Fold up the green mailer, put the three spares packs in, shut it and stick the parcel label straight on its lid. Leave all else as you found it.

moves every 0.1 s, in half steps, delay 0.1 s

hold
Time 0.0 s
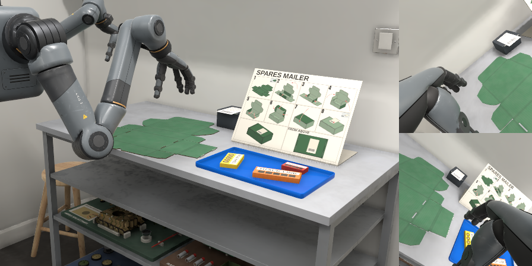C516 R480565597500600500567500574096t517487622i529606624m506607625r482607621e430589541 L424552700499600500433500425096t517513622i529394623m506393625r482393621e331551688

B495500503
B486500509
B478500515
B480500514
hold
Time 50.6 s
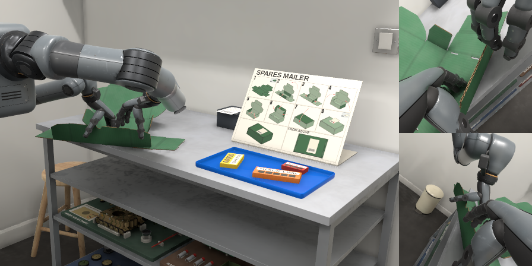C516 R447602619484598513425479563088t517495624i528599625m506600625r483601620e465537518 L414617646479596480431471433096t517513622i529394623m506394625r482393621e322587664

R548502449503502505500t500493498i501506499m500507500r500505500 Lm500506501
R538504447511506510500t500493498i501506499
R525510443516508517500i500505499m500506500r499506500
R511516443519510521500
R505520442523512524500 Lm500504502
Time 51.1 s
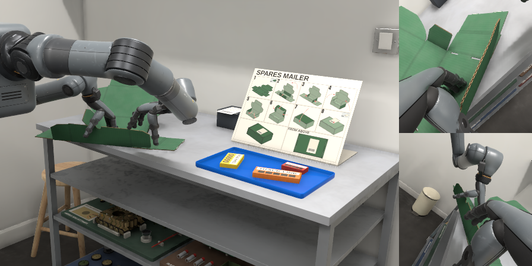C516 R458603605478595521429469564096t516488622i529606624m506606625r482605621e460531508 L414617645479596480431471433096t517513622i529394623m506395625r482393621e322587664

R503520442523512524500
R503520440523512524500 Lm500503502
R503520442523512524500
R502516460516510517500 Lm500503501
hold
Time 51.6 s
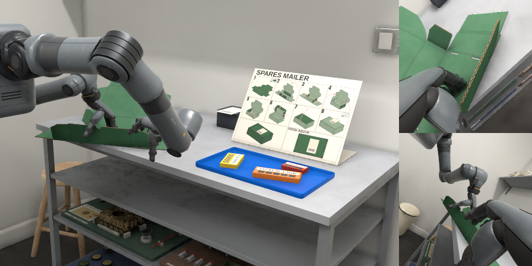C516 R458606590462581544446442561096t516487622i529605624m506607625r482607621e455528500 L414617645479596480431471433096t517513622i529394623m506394625r482393621e322587664

R500502500 Lm500502501
hold
R500500500500500500500
hold
Lm500501501
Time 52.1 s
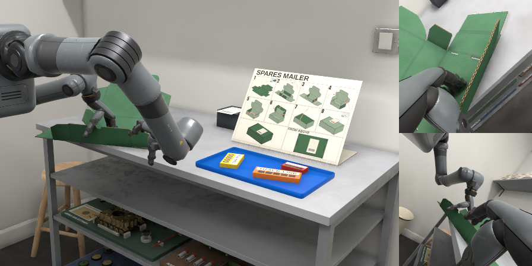C516 R458607588461579547449439560096t516487622i529605624m506607625r482607621e454528500 L414617645479596480431471433096t517513622i529394623m506394625r482393621e322587664

hold
hold
hold
Lm500500501
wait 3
Lm500500501
Lm500499501
hold
hold
Lm500499500
R502502502
hold
Lm500499501
hold
hold
Lm500498501
hold
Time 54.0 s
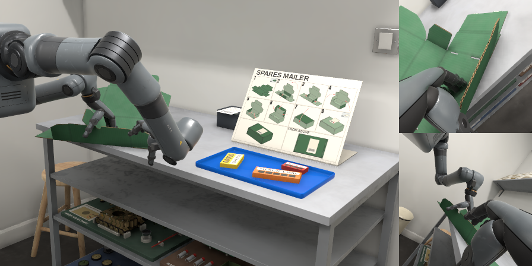C516 R458607588461579547449438560096t516487622i529605624m506607625r482607621e454528500 L413617645479596480431471433096t517513622i529394623m506393625r482393621e322587664

hold
hold
hold
hold
hold
hold
hold
hold
hold
Lm500497500
hold
hold
hold
hold
hold
hold
hold
hold
hold
Lm500497501
hold
hold
hold
hold
Lm500497500
hold
hold
hold
hold
hold
hold
hold
hold
Lm500497500
hold
hold
hold
hold
hold
hold
hold
hold
hold
hold
hold
hold
hold
hold
hold
hold
Lm500496500
hold
hold
hold
hold
hold
hold
hold
hold
Lm500497500
hold
hold
hold
hold
hold
hold
hold
hold
hold
Lm500497501
hold
hold
hold
hold
hold
hold
hold
Lm500496500
hold
hold
hold
hold
hold
hold
hold
Lm500496499
hold
hold
hold
hold
Lm500497501
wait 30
Lm500496501
hold
hold
hold
hold
hold
hold
Lm500496499
hold
hold
hold
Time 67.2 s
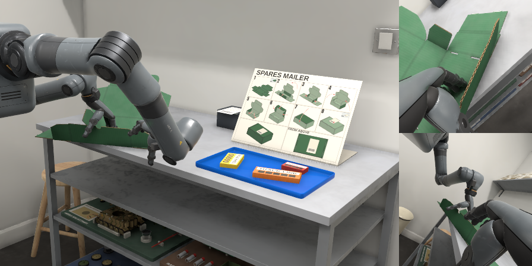C516 R458607588461579547449438560096t516487622i529605624m506607625r482607621e454528500 L413617645479596480432471433096t517513622i529394623m506393624r482393621e322587664

L498498500t500489502i500504501m500505500r500505500
L498484500493498503500
L500482502497492495500i500504501r500505500
L500488502501486490500t500495500i499506500m500506500r500505500
L500494502504480486500t500496500m500506500r500505500
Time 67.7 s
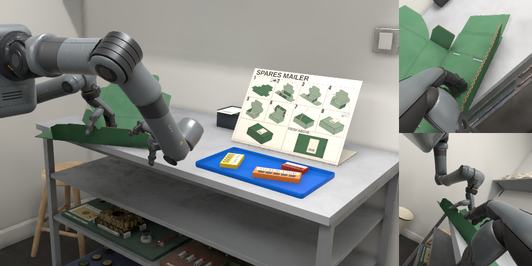C516 R458608588461579547449438560096t516487622i529605624m506607625r482607621e454528500 L413614645481596477434471431088t517502624i529398625m506398624r482398621e322587663

L502496502504480484500t500496500i500505500m500506500r500505500
L504500503504480486500t500495500i500505500m500506500r500505500
L504500503504480486500t500495500i499505500m500505500r500505500
L502498502504482484500t500495500i500505500m500506500r500505500
L500498502504482484500t500495500i500505500m500505500r500505500
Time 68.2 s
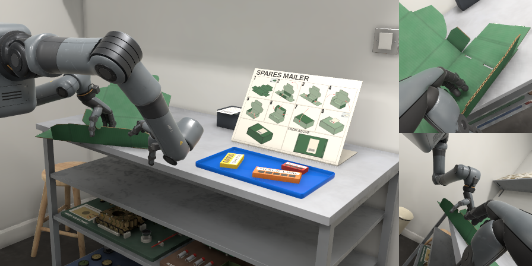C516 R458607588461579547449438560096t516487622i529605624m506607625r482607621e454528500 L415614646498598479445482419072t517496624i528408625m506407624r483406621e319590661

L502498502504480484500i500505500m500505500r500505500
L502500502502480486500t500496500i500505500m500505500r500505500
L502498502504480486500t500497500i500505500m500505500r500505500e491504493
L502498502504480486500t500497500i500505500m500505500r500505500
L502500502504480484500t500497500i500505500m500505500r500505500
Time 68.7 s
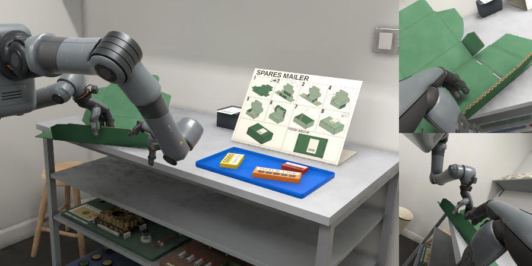C516 R458607588461579547449438560096t516487622i529605624m506607625r482607621e454528500 L416613647515598485459492409059t517490624i527415625m506414624r484414621e316592658

L502500502504482484500t500497500i500505500m500505500r500505500
L502500502504482486500t500497500i500505500m500505500r500505500
L502500502504482486500t500497500i500505500m500505500r500505500
L502500500503488492500t500496500i500505500m500505500r500505500
Li500505500m500505500r500505500
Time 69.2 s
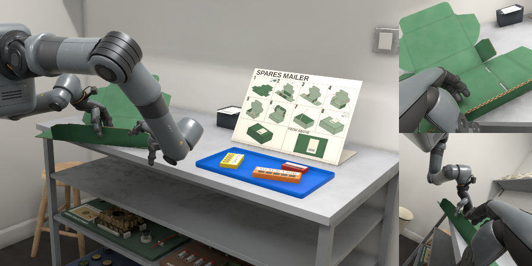C516 R458607588461579547449438560096t516487622i529605624m506607625r482607621e454528500 L417613648530595492474500403047t517486624i526423625m506422624r485421621e314594654

Lt499496500i500505500m500505500r500505500
Lt499496500i500505500m500505500r500505500
Lt500496500i500505500m500505500r500505500
L500502500t500495500i500505500m500505500r500505500
Lt500495500i500505500m500505500r500505500
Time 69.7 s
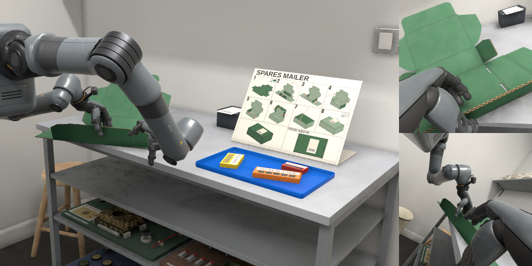C516 R458607588461579547449439560096t516487622i529605624m506607625r482607621e454528500 L417613648530595492475500403034t517480624i526430625m506430624r485429621e314595654

Lt500495500i500505500m500505500r500505500
Lt500495500i500505500m500505500r500505500
Lt500495500i500505500m500505500r500505500
Lt500495500i500505500m500505500r500505500
Lt500495500i500505500m500505500r500505500
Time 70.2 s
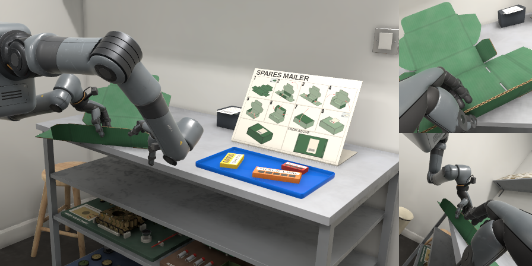C516 R458607588461579547449438560096t516487622i529605624m506607625r482607621e454528500 L417613647530595492475500403020t517474624i525438625m506437624r486436621e314595654

Lt500494500i500505500m500505500r500505500
Lt500494500i499505500m500505500r500505500
Lt500499500i499506500m500505500r500505500
L500502502i499506500m500505500r500505500
Lm500505500r500505500
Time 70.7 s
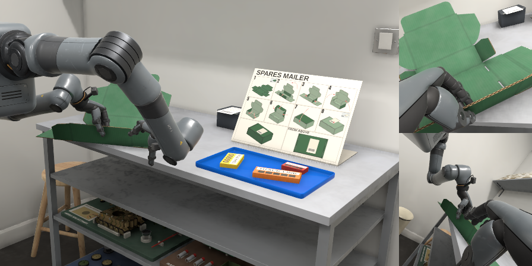C516 R458607588461579547449438560096t516487622i529605624m506607625r482607621e454528500 L417613648530595492475500403007t517468624i524445625m506445625r487444621e314595654

Lt501489497i500504498m500501499r500504500
Lt502476492i499510495m500504497
Lt504466486i499515492m500507496r500505500
Lt504467485i499518491m500509495r501507497
Lt505469485r501509496
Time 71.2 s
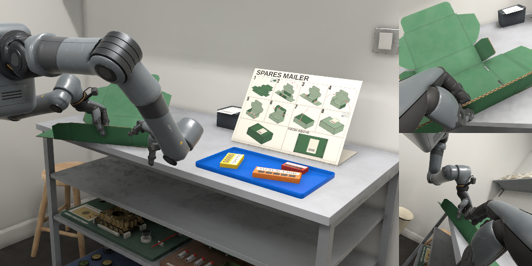C516 R458607588461579547449438560096t516487622i529605624m506607625r482607621e454528500 L417613648530595492475500403000t516463623i524449624m506447624r487447622e314595654

Lm500509495r501509496
Lr501507496
Li498519490
hold
L495500495500504500500
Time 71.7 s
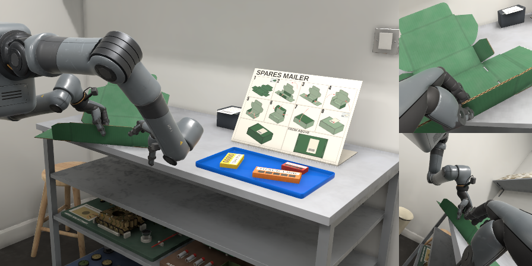C516 R458607588461579547449438560096t516487622i529605624m506607625r482607621e454528500 L417613648530595492475500403000t517462623i524449624m506448623r487448621e314595654

L486500486500518500500
L481500479500528500500
L479500479498530500500m500508496r500504498e461486520
L481500479498532500500e462482523
L483500481500532500500
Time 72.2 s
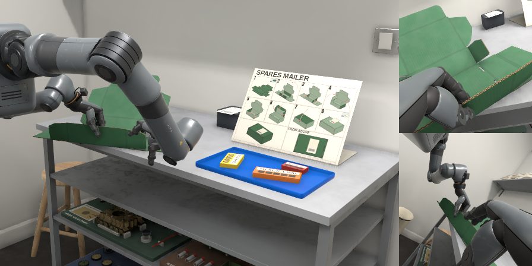C516 R458607588461579547449438560096t516487622i529605624m506607625r482607621e454528500 L413613643528595486456500410000t517462623i524448624m506449623r487450620e307593657

L483500481500532500500
L480500483500532500500
L484500487500526500500
hold
L500500498
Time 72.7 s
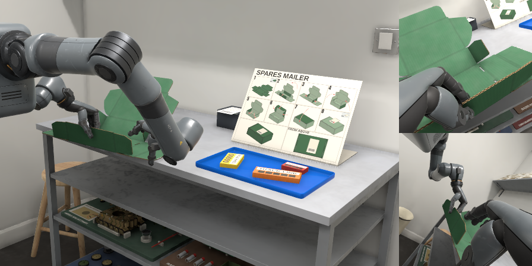C516 R458607588461579547449438560096t516487622i529605624m506607625r482607621e454528500 L408613639524595480434501425000t517462623i524448624m506449623r487450620e297588661

hold
hold
hold
L498500502500514500500
L495500503500524500500
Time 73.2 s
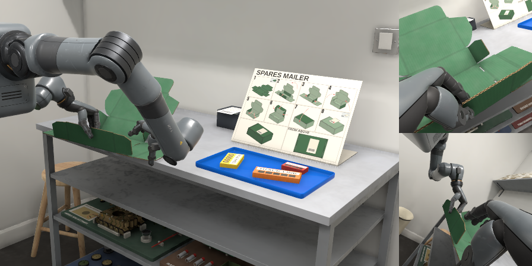C516 R458607588461579547449438560096t516487622i529605624m506607625r482607621e454528500 L408613639524595479433501426000t517462623i524448624m506449623r487450620e297588661

L495500503500518500500
hold
hold
hold
L500500500t502484494i499511495m500504498r500501500
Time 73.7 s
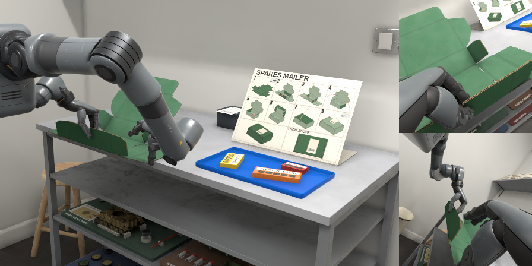C516 R458607588461579547449438560096t516487622i529605624m506607625r482607621e454528500 L408613639522595477426501433000t517462623i524448624m506449623r487451620e294585664

Lt500499500i500501500m500501500r500501500
Lt500501500i500499500m500499500r500499500
Lt500501500i500498500m500498500r500498500
Lt500501499i500498499m500497499r500497500
Lt500502500i500497500m500497500r500497500
Lt500508500i501488500m500490501r499489500
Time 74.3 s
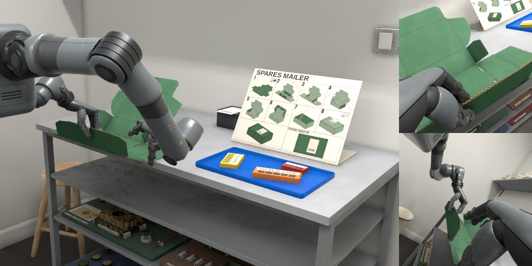C516 R458607588461579547449438560096t516487622i529605624m506607625r482607621e454528500 L408613639522595477426501433002t517465623i524446624m506447623r487449620e295585664

Lt500514500i501484500m500486501r499485500
Lt500517500i502482500m500485500r498481501
Lt500518500i502482500m500484500r498481501
Lt500518500i502482500m500481500r498480501
Lt500518500i502482500m500478501r499484501
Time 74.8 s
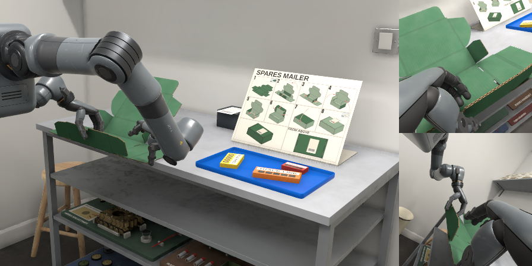C516 R458607588461579547449438560096t516487622i529605624m506607625r482607621e454528500 L408613639522595477426501433039t517482623i526426624m506429624r485428621e295585664

Lt500516501i502484501m500479501r498482500
Lt500514500i502484500m500481500r498483499
Lt500510499r499487499
Lr499491500
Li500498500
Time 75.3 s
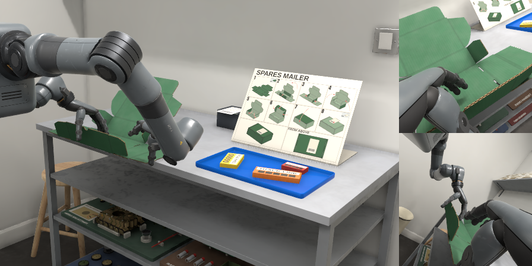C516 R458607588461579547449438560096t516487622i529605624m506607625r482607621e454528500 L408613639522595477426501433091t517506624i529399625m506399625r483401621e295585664

Lr500498500
hold
hold
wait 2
L500498502500498502500
L501498504499496506500
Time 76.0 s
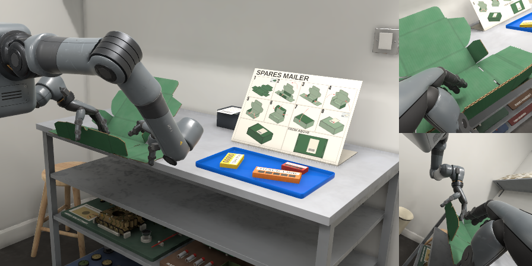C516 R458607588461579547449438560096t516487622i529605624m506607625r482607621e454528500 L408613639522595477426501433095t517509623i529397625m506397624r482397621e295585664

L503498505499496508500
L501498506501494508500
L501498506501494506500
L501498506501494506500
L501498506499494508500e519494509
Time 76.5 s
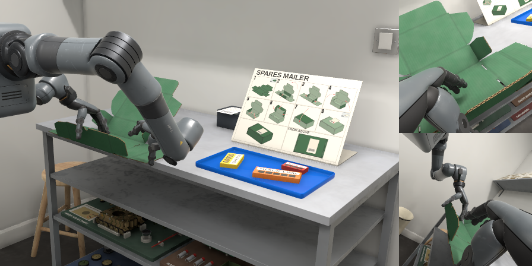C516 R458607588461579547449438560096t516487622i529605624m506607625r482607621e454528500 L408613641517596478429496430095t517509623i529397625m506397624r482397621e298585664

L501498506499494508500
L503498509501498508500
L503500507501502508500
L503498507499502508500
L503498507499502506500
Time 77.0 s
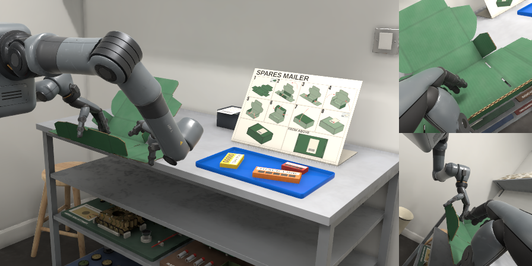C516 R458607588461579547449439560096t516487622i529605624m506607625r482607621e454528500 L408612642510597478432491428095t517509623i529397625m506397624r482397621e303584666

L503500507501504506500
L503500507501506508500
L503498507499504508500
L503500507499504508500
R488500498495498495500t500504501i499495501m500495500r500495500 L503500507501504508500
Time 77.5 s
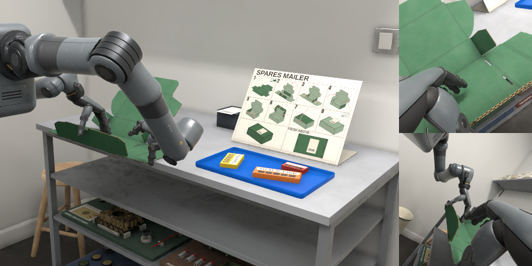C516 R458607588461579547449438560096t516487622i529605624m506607625r482607621e454528500 L409612644503597477430486430095t517509623i529397625m506397624r482397621e306583668

R470502497486494486500 L505500507501504506500
R456502495479490479500t500504502i500496501r500495500 L503500507499504506500
R452502497477490478500t500504501m500501500r500496500 L503500507499504506500
R452502497475490478500t500509502i500502499m500499500 L503500507501504508500
R452502497475490478500t500502501i500504499m500498500 L503500507501504508500
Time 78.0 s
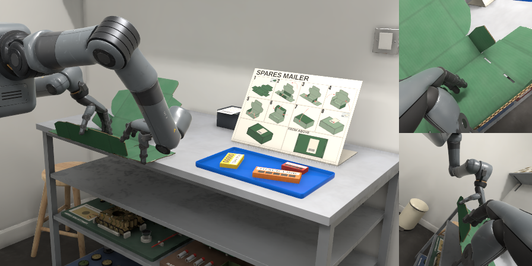C516 R450608587469589534438454564091t517491623i528596626m506603625r483601621e453519500 L410612646496597477428481433095t517509623i529397625m506397624r482397621e310581669

R454504499479492479500t500504501i500503499m500498500 L503500507499504506500
R455510505483492481500t500515503i500495501m500495501 L503500505499506506500
R461518514488494488500t501530502i499486502m500491501 L503502505501506508500
R468528523t501530501i499487501 L503502505501504508500
R478526523t500485497i501511497m500502499 L505502505501504508500
